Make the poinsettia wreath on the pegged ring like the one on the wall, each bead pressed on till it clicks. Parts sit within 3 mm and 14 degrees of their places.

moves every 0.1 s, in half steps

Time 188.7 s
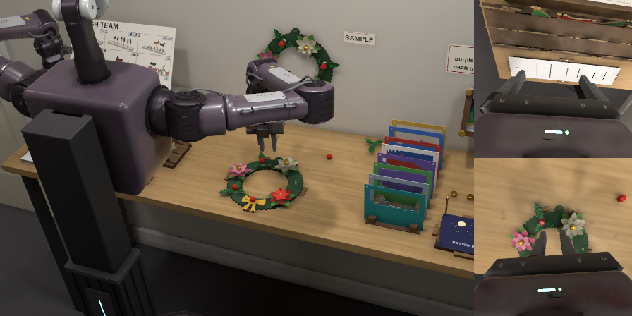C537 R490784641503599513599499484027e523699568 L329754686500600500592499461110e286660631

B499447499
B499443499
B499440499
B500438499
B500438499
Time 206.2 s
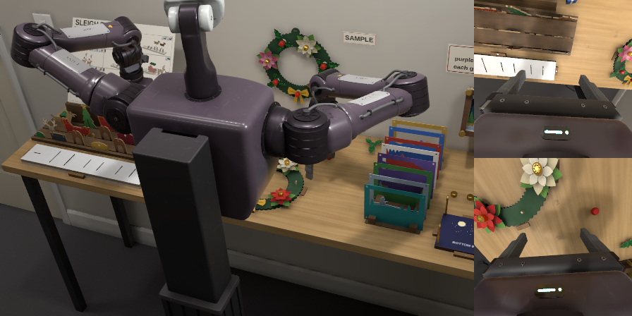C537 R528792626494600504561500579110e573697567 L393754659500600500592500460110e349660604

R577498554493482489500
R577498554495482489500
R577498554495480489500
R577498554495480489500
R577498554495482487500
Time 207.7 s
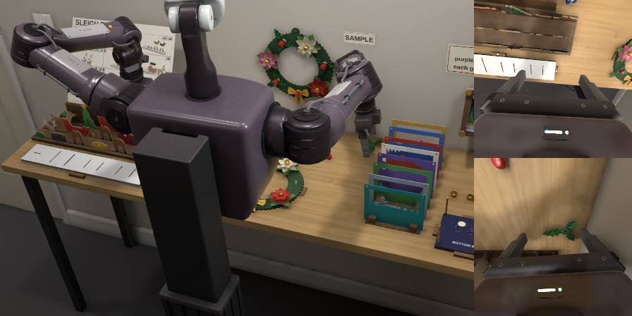C537 R567798655513599496531500595110e549700590 L393754659500600500592500460110e349660603

hold
hold
hold
R501498492
R499498490
hold
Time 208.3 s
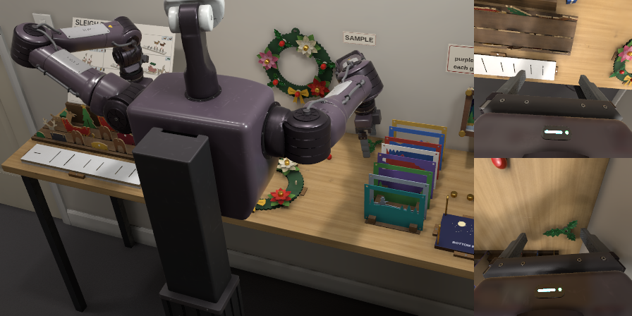C537 R567798654513599496531500595110e549700589 L393754659500600500592500460110e349660603

hold
hold
R505508494
R509518491
R507520491
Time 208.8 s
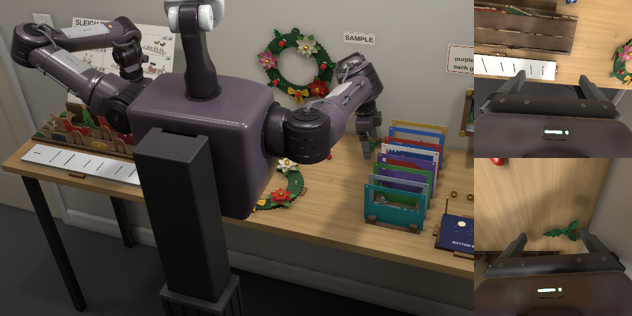C537 R568800654513599495531500595110e549701589 L393754659500600500592500460110e349660603

R505516492
R501510494
R501504494
hold
hold
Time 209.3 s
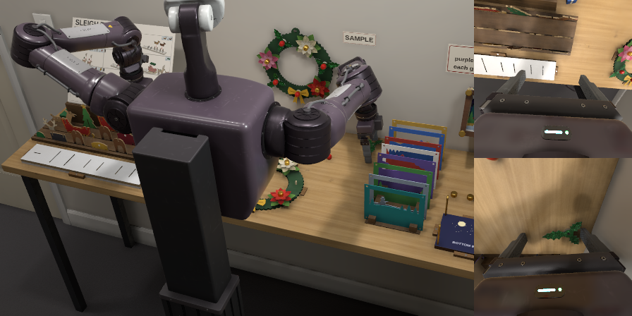C537 R569803654513599496531500595110e548703589 L393754659500600500592500460110e349660603

R500498496500500500460
R500498496500500500460
R499498494500500500460
hold
R501498494500500500463
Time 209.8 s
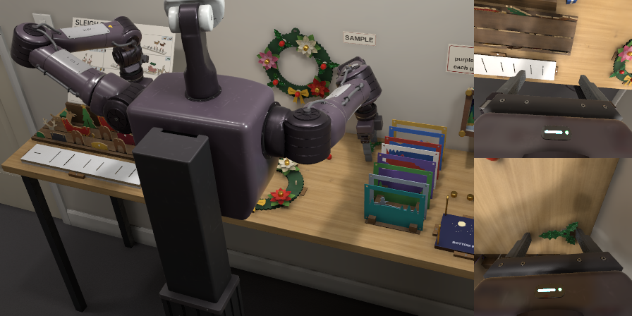C537 R568803654513599495531500595084e548703589 L393754659500600500592500460110e349660603

hold
hold
hold
R498500496502500500497
hold
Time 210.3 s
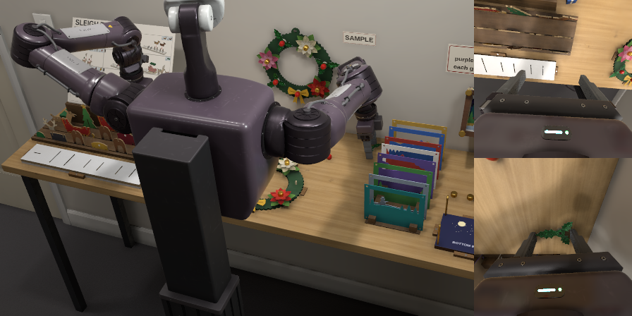C537 R568803654513599496531500595068e549703589 L393754659500600500592500460110e349660603

hold
hold
hold
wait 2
R496470498
R490444495500498500500
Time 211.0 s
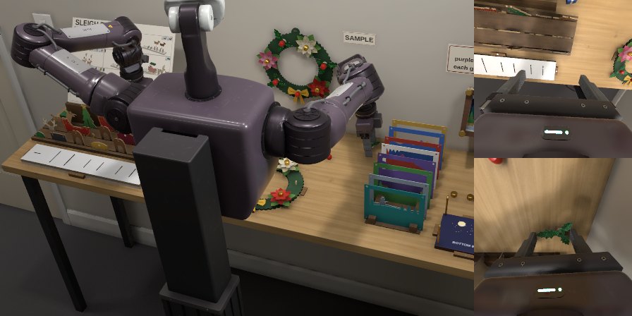C537 R568799654514599496531500595068e550701589 L393754659500600500592500460110e349660603

R477442486500484500500
R458456472500468502500
R440474458500450502500
R425490447500434500500
R414500438500422500500
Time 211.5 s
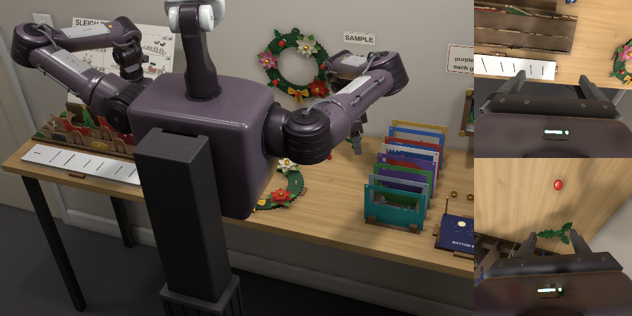C537 R552791644514599502487500599068e562690580 L393754659500600500592500460110e349660603

R406500433500416500500e525472474
R404500431500414500500e514470483
R402500430498416500500
R402500432498416500500
R406500433500416502500
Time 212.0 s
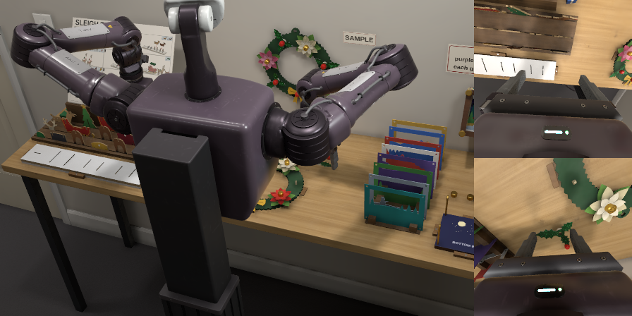C537 R526791626509599512419500559068e566683576 L392754659500600500592500460110e349660603

R413504440500422502500
R425510447500432500500
R443518460500448500500
R462522474500464502500e484508517
R481516486500482502500
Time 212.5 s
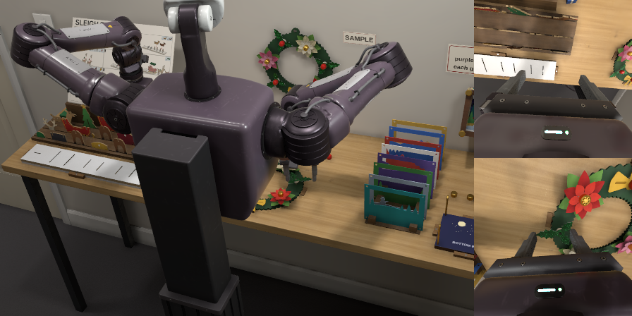C537 R509795616502599514401500511068e563683578 L392754659500600500592500460110e349660604

hold
hold
R500498498
hold
hold
R502498500
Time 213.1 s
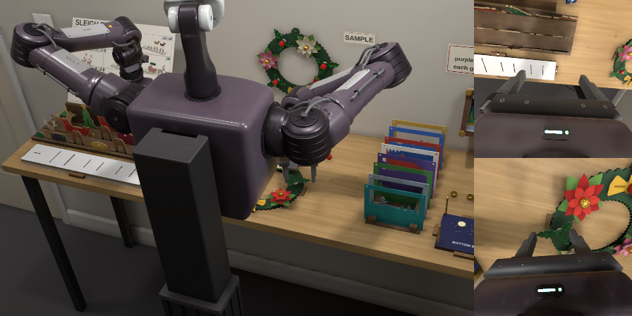C537 R509795615501599514401500511068e563684579 L393754659500600500592500460110e349660604

R502498502
hold
R500500498
hold
hold
hold
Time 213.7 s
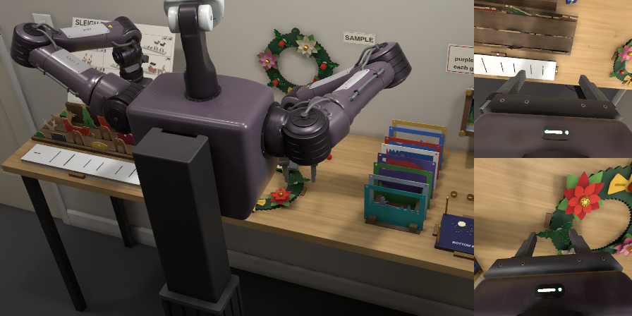C537 R509795616501599514401500511068e563684579 L393754659500600500592500460110e349660604

R503500510
R506504521500502500500
R506506517
R503506506
R502504500
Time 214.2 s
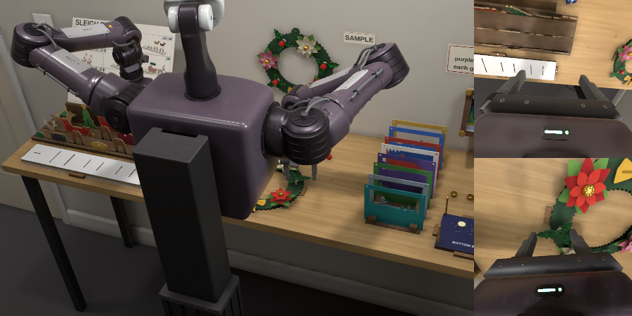C537 R510797620501599514401500512068e562685580 L393754659500600500592500460110e349660604

R502504498
R500506496
R500508496
R502506498
R502504498
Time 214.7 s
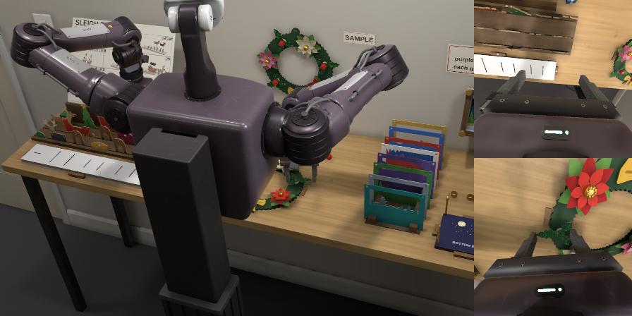C537 R510799620501599514401500512068e562686580 L392754659500600500592500460110e349660604

hold
R502502498
hold
hold
hold
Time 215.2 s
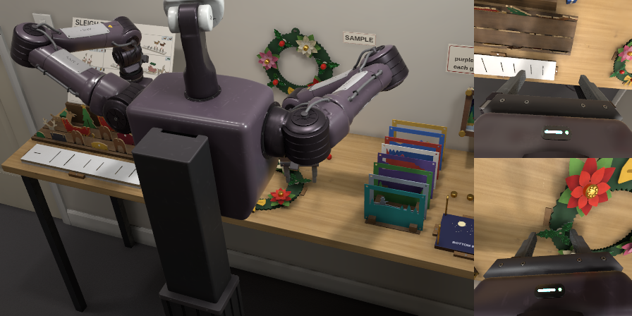C537 R510799620501599514401500512068e562686580 L393754659500600500592500460110e349660604

hold
R502498496
hold
hold
hold
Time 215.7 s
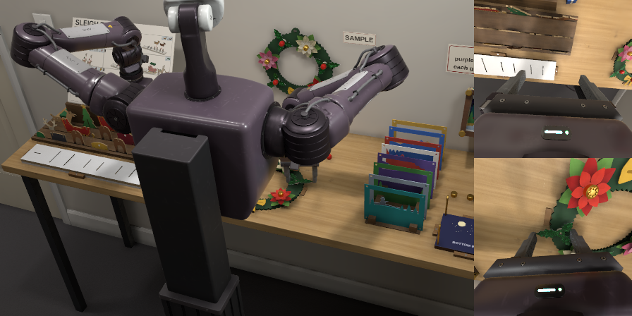C537 R510799620501599514401500512069e562686580 L393754659500600500592500460110e349660604

hold
R500504496
R500508496
R500510498
R500508498500500500511
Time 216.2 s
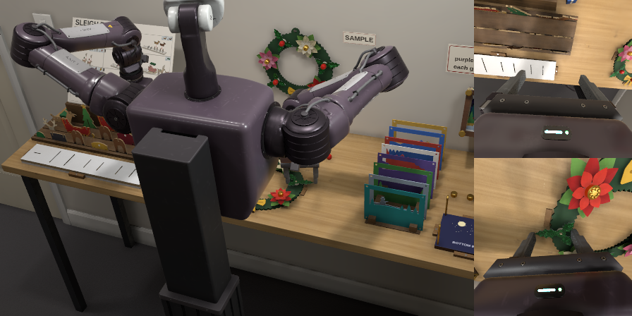C537 R510800620501599514401500512072e562687580 L392754659500600500592500460110e349660604

hold
hold
hold
hold
hold
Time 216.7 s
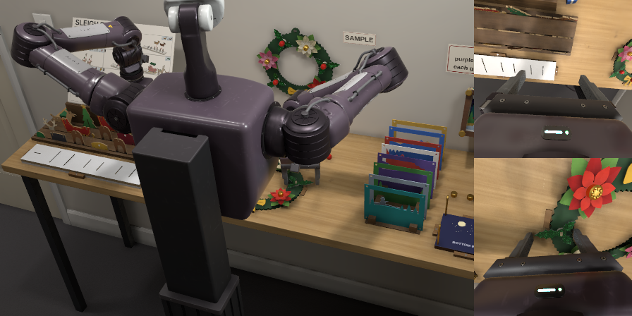C537 R510801620501599514401500512083e562688581 L393754659500600500592500460110e349660604

R500498496
hold
hold
hold
R501474494
R503452494500502500460
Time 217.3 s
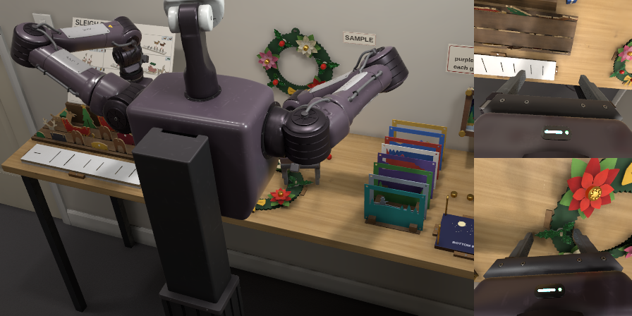C537 R510799619501599514401500512083e562686580 L393754659500600500592500460110e349660604

R515450511498516500460
R533462535494534501460
R554478565490552503500e491494507
R570494587489566505500e480508518
R574506593489572505500
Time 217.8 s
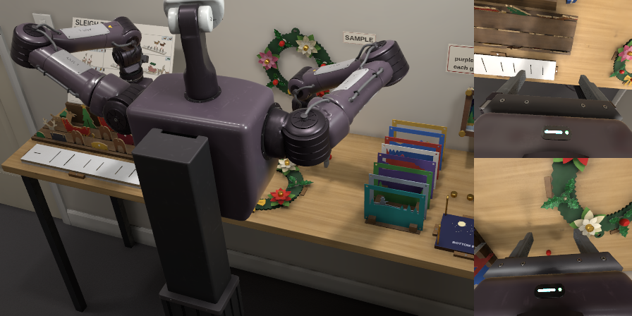C537 R521791633503600507412500548083e561683580 L393754659500600500592500460110e349660604

R568514585491568507500
R554524565495552506460
R540532544498536504471
R520522522500520502500
hold
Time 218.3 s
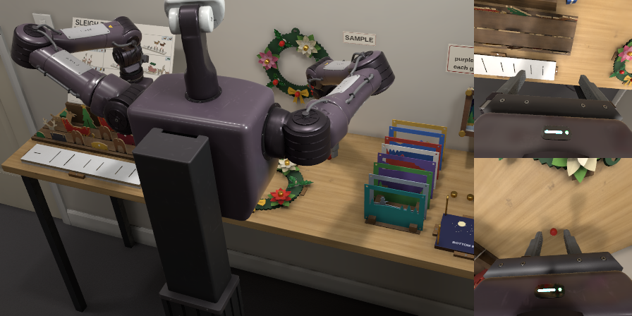C537 R534797649499600500441500581039e555692586 L393754659500600500592500460110e349660603

hold
hold
R502498498
hold
hold
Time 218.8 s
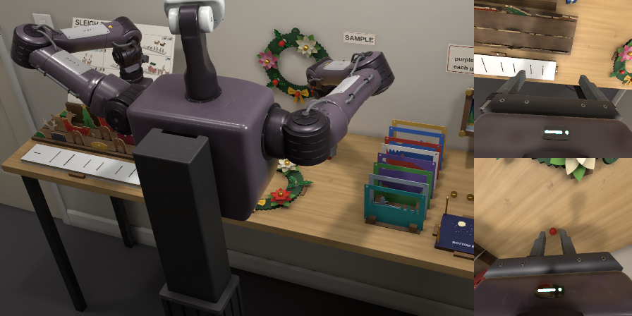C537 R534797649500600500441500581030e555692586 L393754659500600500592500460110e349660603

hold
R502506496
R502516496
R502520496
R502518496500500500471
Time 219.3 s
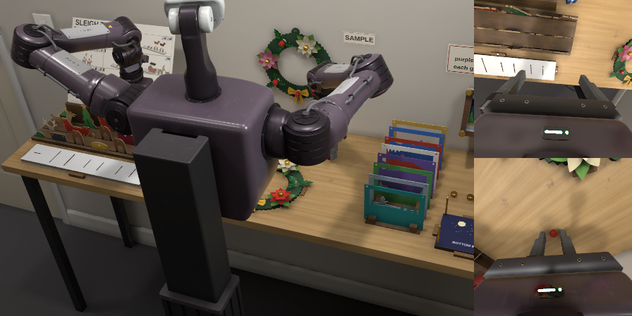C537 R534801649500600500441500581030e555694586 L393754659500600500592500460110e349660603

R500512496
R500506498
hold
hold
hold
hold
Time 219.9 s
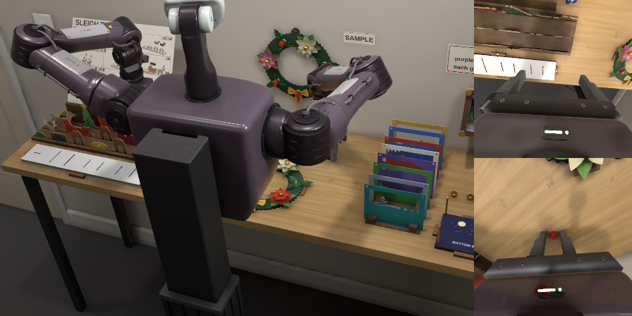C537 R534802649500600500441500581030e554695587 L393754659500600500592500460110e349660603

hold
hold
hold
R500472496
R499446494500502500500
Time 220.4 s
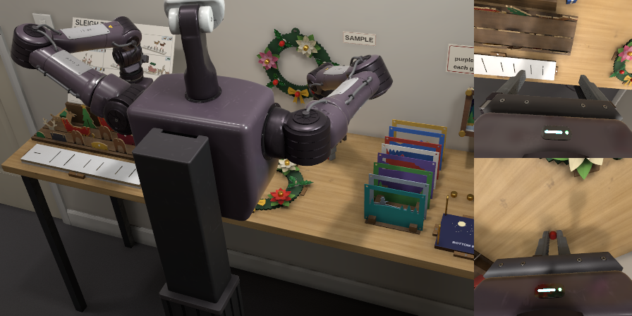C537 R534800649500600500441500581015e555694586 L393754659500600500592500460110e349660603

R488444483500514500500
R473458467500530500500
R457478450500548500500
R444492434500562500500e520506484
R435500426500572502500
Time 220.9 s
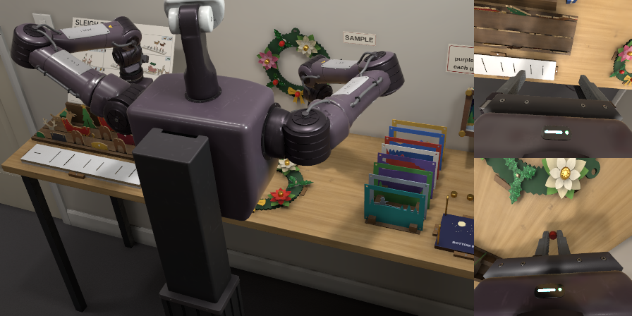C537 R525791639500600501472500596015e561691581 L393754659500600500592500460110e349660603

R431502423500576502500
R435506426498572500500
R442510434498564500500
R455520449500550502500
R469526465500534502500
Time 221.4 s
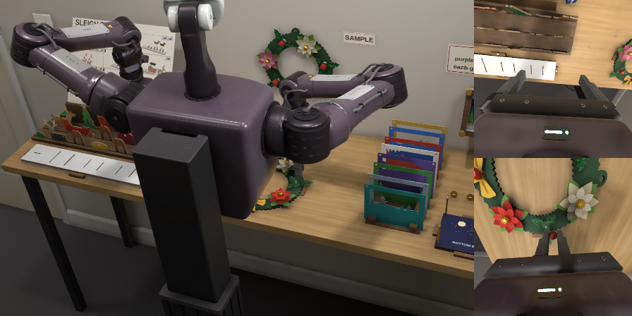C537 R509794621500600500533500594015e563699579 L392754659500600500592500460110e349660604

R486518481500518500500
R497506492500506500500
hold
hold
R500500498
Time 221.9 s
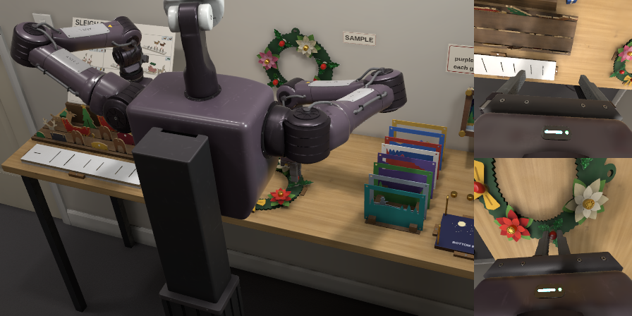C537 R507796619500600500541500591015e563701579 L393754659500600500592500460110e349660604

R500504498
R500508498
R500508498
R500506498e495498506
R500508496
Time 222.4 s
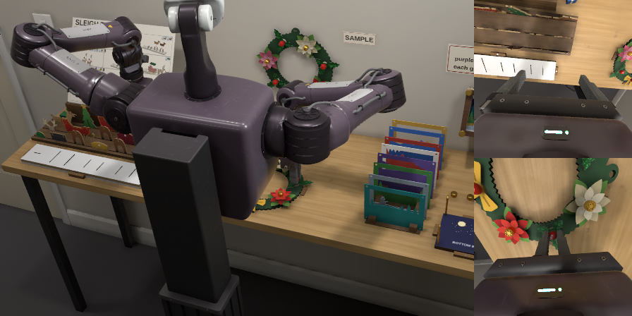C537 R506798619500600500541500591015e562701579 L393754659500600500592500460110e349660604

R502510496
R502508496
R502508496
R502510496
hold
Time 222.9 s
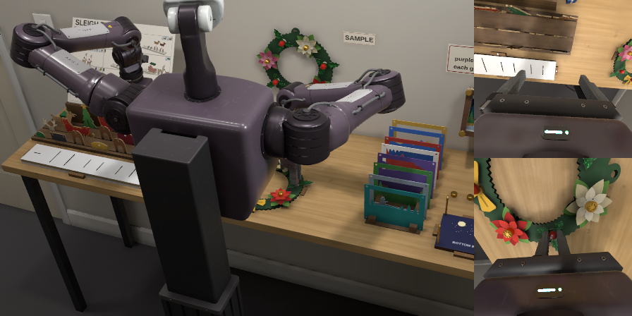C537 R506799619500600501540500591015e562702579 L392754658500600500592500460110e349660604

hold
hold
R502504496500500500512
R502500496
hold
hold
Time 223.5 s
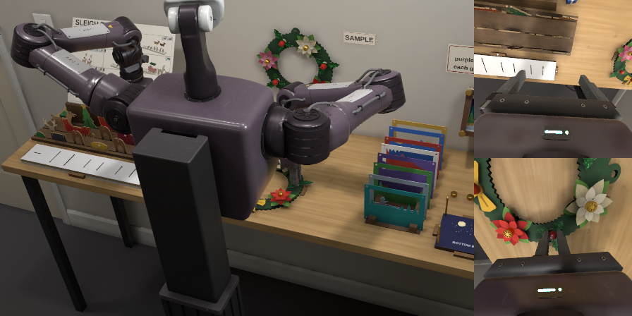C537 R506799619500600500540500591015e562702579 L393754659500600500592500460110e349660604

hold
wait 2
R500498498
hold
hold
R500478496
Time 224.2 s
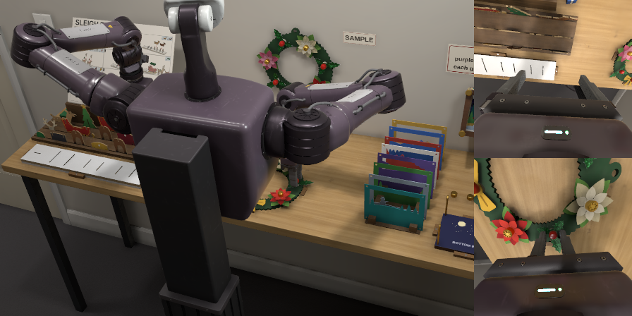C537 R506799619500600500540500591027e562702579 L393754659500600500592500460110e349660604

R496454496500500500540
R491434493500500500540e497440510
R483420488500500500540e489414515 Le503500506
R473416483500500500540e483412512
R464420478500500500540e475412512
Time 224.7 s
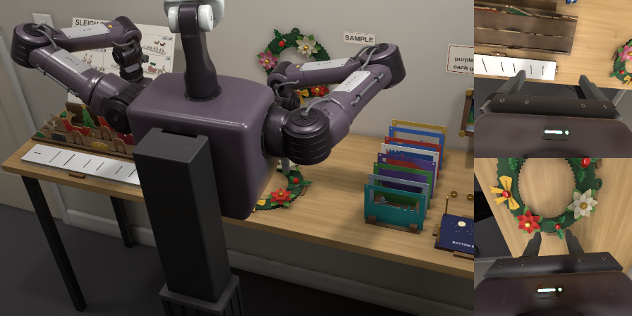C537 R501779617500600501541499591056e561685581 L392754659500600500592500460110e349660604

R454428474498500500540e469426513
R447438471498500500527e465434513
R437452466e456446516
R431462463e456466520
R429472463e456484524
